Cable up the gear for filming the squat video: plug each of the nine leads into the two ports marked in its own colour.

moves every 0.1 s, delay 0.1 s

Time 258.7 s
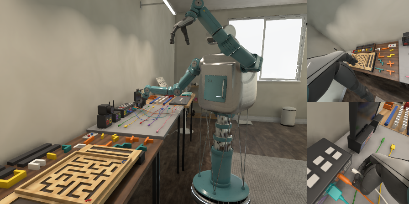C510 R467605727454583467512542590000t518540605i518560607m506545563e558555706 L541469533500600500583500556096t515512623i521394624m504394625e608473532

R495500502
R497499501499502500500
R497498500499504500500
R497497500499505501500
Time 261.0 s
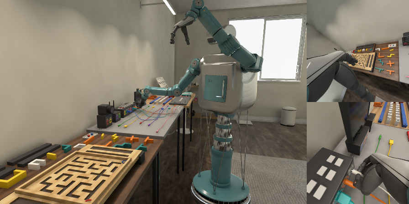C510 R463604727441577478524543587000t515541605i518561607m506545563e558557702 L541469533500600500583500556096t515512623i521394624m504394625e608473532

R494495502
hold
hold
hold
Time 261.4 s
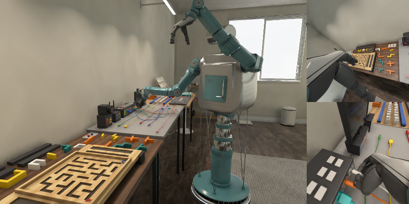C510 R463604727440577478524544587000t515541605i518561607m506545563e558557702 L541469533500600500583500556096t515512623i521394624m504394625e608473532

hold
hold
hold
hold
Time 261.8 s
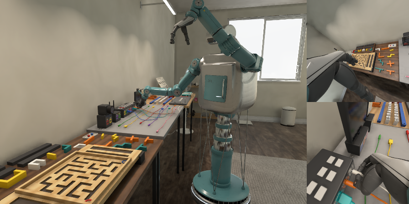C510 R463604727440577478524544587000t515541605i518561607m506545563e558557702 L541469533500600500583500556096t515512623i521394624m504394625e608473532

hold
R494495502
R493494502
R491492503
R490491503500501502500
R490491503
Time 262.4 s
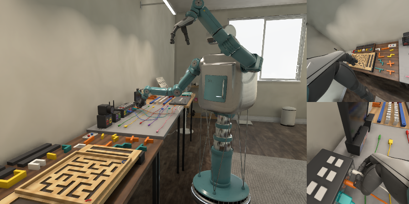C510 R462603728439577479525544586000t515541605i518561607m506545563e557556702 L541469533500600500583500556096t515512623i521394624m504394625e608473532

R492493502
R492493502501500502500
hold
R492493502
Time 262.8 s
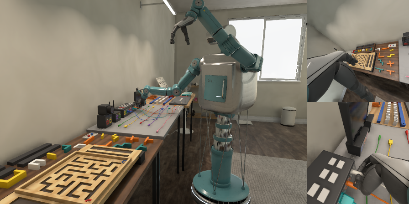C510 R462603728439577479526544586000t515541605i518561607m506545563e556556702 L541469533500600500583500556096t515512623i521394624m504394625e608473532

hold
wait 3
R495496501t504512492i503487493
R498499500t500500501i500499500
R498499499t500499500i500501500
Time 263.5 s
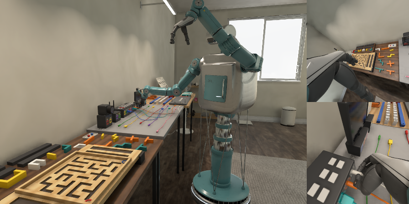C510 R462603728439576479525544586000t515541605i519561608m506545563e557556702 L541469533500600500583500556096t515512623i521394624m504394625e608473532

R499500499t500498500i499501500e500499504
R499500499t500498500i499501500
R501498499t500497500i499502500
R504494498t500496500i499504500
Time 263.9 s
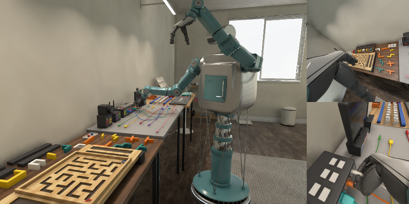C510 R462602728438576479525544586003t515537605i517565608m506545563e558556703 L541469533500600500583500556096t515512623i521394624m504394625e608473532

R507490497i500503499
R510485494500499499500
R514482490500497499500t500498500m500500501
R516482481501494499500t501496501i500498501m500499505
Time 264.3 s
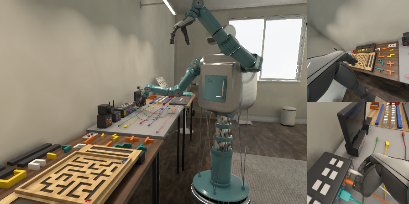C510 R466597725439576478523543587007t515535605i518567607m506545563e562558704 L541469533500600500583500556096t515512623i521394624m504394625e608473532

R516483472503490499500t502496501i500497501m500500506
R515485462504486498500t502497501m500500506
R513487456504483498500m500500505e511505501
R511488453504481498500m500500502
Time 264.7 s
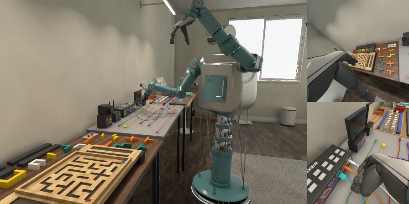C510 R473590710445579472507538592009t517531606i518564608m506545570e568562704 L541469533500600500583500556096t515512623i521394624m504394625e608473532

R511488453505481498500t501499500m500500502
R511488452505481499500m500500502
R511488452505481499500
R511488452505481499500e498500499
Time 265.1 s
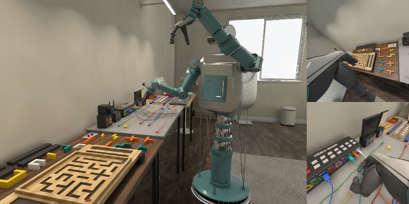C510 R478585689456582464482531593010t518530606i518564608m506544573e570563703 L541469533500600500583500556096t515512623i521394624m504394625e608473532

R510488452505481500500m500499501e495499499
R510488453505481500500e494499496
R510487452505481501500m500499501e492499493
R511488452505482501500m500500501e491498492
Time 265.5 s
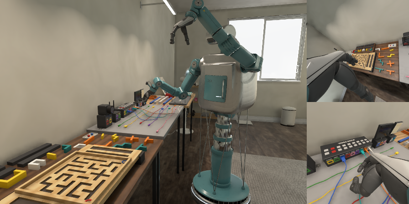C510 R483580668466585460456523587009t518530606i518564608m506543574e567563701 L541469533500600500583500556096t515512623i521394624m504394625e608473532

R511488452504482501500e489498491
R511488452504481501500
R510488452504481502500
R510488452504481502500
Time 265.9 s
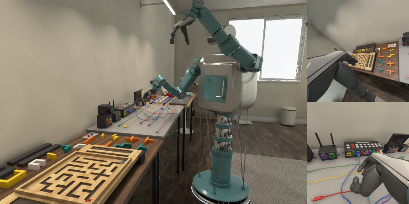C510 R488575648475588458434516573009t518530606i518564608m506543574e562562696 L541469533500600500583500556096t515512623i521394624m504394625e608473532

R511488452504482502500
R511488452504482503500
R510487452504482504500e485495481
R510488452504481504500
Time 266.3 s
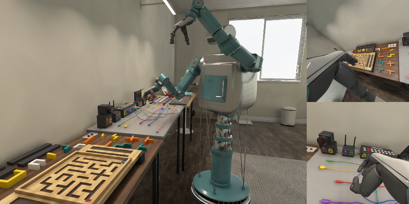C510 R493569625483590459414507551009t518530606i518564608m506543574e556561687 L541469533500600500583500556096t515512623i521394624m504394625e608473532

R510488453503482503500
R510489458502484503500
R508491464502486503500
R506494475501490503500
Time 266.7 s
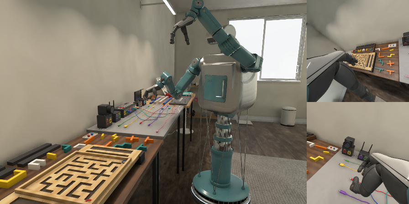C510 R497565609488591460405502533009t518530606i518564608m506543574e552559678 L541469533500600500583500556096t515512623i521394624m504394625e608473532

R503496484500494502500
R501498492500497501500
hold
hold
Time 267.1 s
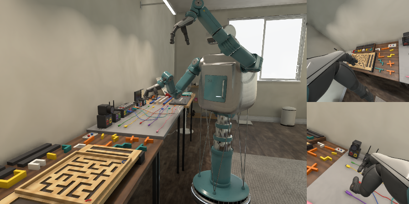C510 R498564605489591459404500527009t518530606i518564608m506543574e551558676 L541469533500600500583500556096t515512623i521394624m504394625e608473532

hold
Lm500501500
Li498500500m500515500
Li496500500m500547485
Li495500500m501555465
Lm502541454
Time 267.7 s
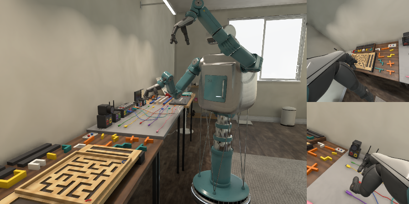C510 R498564605489591459404500527009t518530606i518564608m506543574e551558676 L541469533500600500583500556080t515512623i517394624m504440610e608473532

Li498500500m502517465
hold
hold
Lm500500498
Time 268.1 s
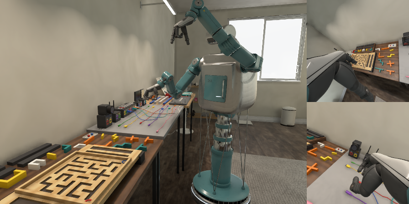C510 R498564605489591459404500527009t518530606i518564608m506543574e551558676 L541469533500600500583500556071t515512623i516395624m506456575e608473532

B500498497
B498494488
R500500501 B496488475
B493481462
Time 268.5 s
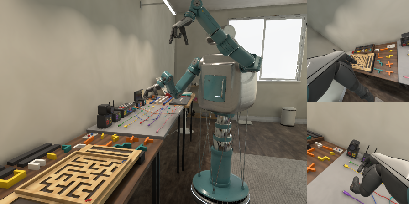C510 R496564612487591460405500531009t518530606i518564608m506543574e552558682 L537469539500600501585500553072t515512623i516394624m506456574e604473536

B491476451
B489472442
B488468435
B487466430
